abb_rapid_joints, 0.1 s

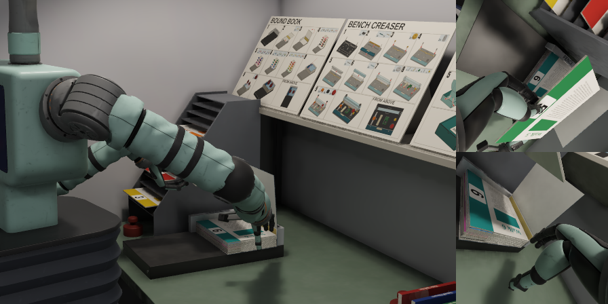R joints 53 32 -75 68 23 -19 60, 586 -68 913, 28 19 -94, 78 52 34, 70, tips 13 -2 105, 18 81 105, 3 81 105. L joints 12 17 -22 121 37 -90 -138, 482 132 1051, 95 -31 -8, 7 -2 100, 0, tips 13 -34 104, 17 -44 104, 5 -45 104. Torso joints 390. Base. Camera -561 -1433 1507, 59 78 -20, 80 -60 0
T_ROB_R: MoveAbsJ [53.4,32.4,-74.6,68.4,23.2,-19.0,59.9], vmax, fine, tool0;
T_ROB_R: g_MoveTo 69.8;
T_ROB_R: Set_thumb [12.8,-1.8,104.7];
T_ROB_R: Set_index [18.1,80.6,105.1];
T_ROB_R: Set_middle [3.2,80.5,105.1];
T_ROB_L: MoveAbsJ [12.1,17.2,-21.6,121.1,36.8,-90.2,-137.7], vmax, fine, tool0;
T_ROB_L: g_MoveTo 0.0;
T_ROB_L: Set_thumb [12.8,-34.1,103.8];
T_ROB_L: Set_index [17.4,-44.0,104.1];
T_ROB_L: Set_middle [4.8,-44.8,104.1];
Set_torso [389.8];
Set_base [0.0,0.0,0.0];

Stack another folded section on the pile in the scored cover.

T_ROB_R: MoveAbsJ [53.4,32.4,-74.6,68.5,23.2,-19.0,59.9], vmax, fine, tool0;
T_ROB_R: g_MoveTo 69.6;
T_ROB_R: Set_thumb [12.8,-1.7,104.7];
T_ROB_R: Set_index [18.1,80.5,105.1];
T_ROB_L: MoveAbsJ [11.8,14.1,-25.3,112.8,27.7,-83.9,-136.1], vmax, fine, tool0;
T_ROB_L: g_MoveTo 0.5;
T_ROB_L: Set_thumb [16.6,-62.3,87.6];
T_ROB_L: Set_index [16.5,-27.0,95.1];
T_ROB_L: Set_middle [4.3,-36.2,99.8];
